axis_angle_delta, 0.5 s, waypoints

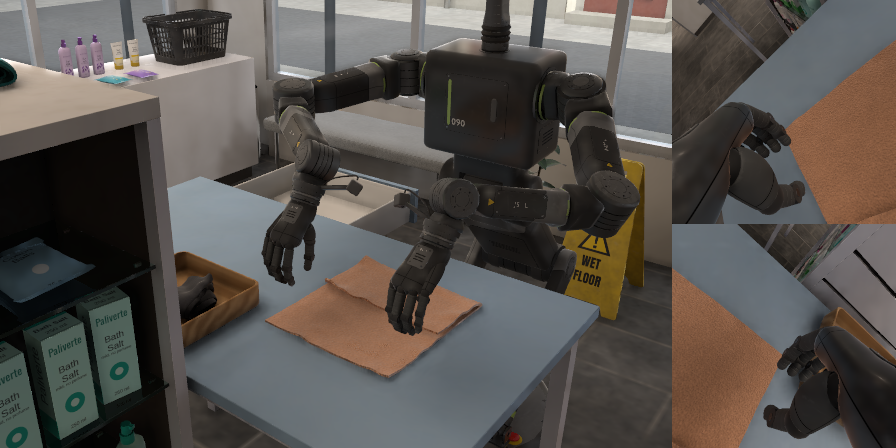R 613 -82 883, -10 0 -100, 99 4 -10, 44, tips 15 18 124, 21 76 125, 4 76 125, -13 77 122, -28 78 109. L 615 181 883, -9 1 -100, -99 9 9, 44, tips 15 -18 124, 21 -76 126, 4 -76 126, -13 -77 122, -28 -78 110. Base. Camera 1556 760 1557, -71 -57 -41, -62 78 0

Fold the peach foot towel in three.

right position: 6.6 1.8 -6.1; rotation: 0.04 -0.97 -0.25 5.5; gripper: 4.3; thumb: 0.0 0.0 0.0; ring: 0.0 0.0 0.0; little: 0.0 0.0 0.0
left position: 6.5 -1.4 -6.1; rotation: -0.08 -0.99 0.06 5.0; gripper: 4.3; thumb: 0.0 0.0 0.0; ring: 0.0 0.0 0.0; little: 0.0 0.0 0.0
base: 0.0 0.0 0.0
